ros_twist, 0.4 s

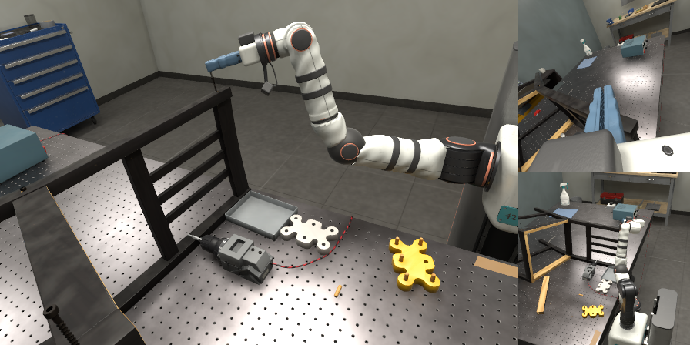R 255 -706 391, 52 -83 -20, -86 -51 -11, 3. Camera 876 -182 627, -68 -47 -56, -51 86 -10

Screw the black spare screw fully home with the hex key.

twist: {linear: {x: 0.007, y: 0.001, z: -0.001}, angular: {x: 0.03, y: 0.22, z: -1.41}}
gripper: {position: 0.000}
